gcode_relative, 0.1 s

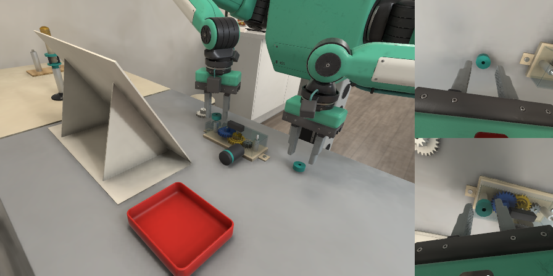R 517 -26 66, 0 1 -100, -47 88 1, 37. L 484 220 47, 0 -1 -100, 7 -100 1, 40. Base. Camera 960 406 354, -59 -62 -51, -74 68 3

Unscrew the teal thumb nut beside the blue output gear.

T1 G91 G1 X0.0 Y0.0 Z-0.4 A0.2 B-0.1 C-11.9 S37.0
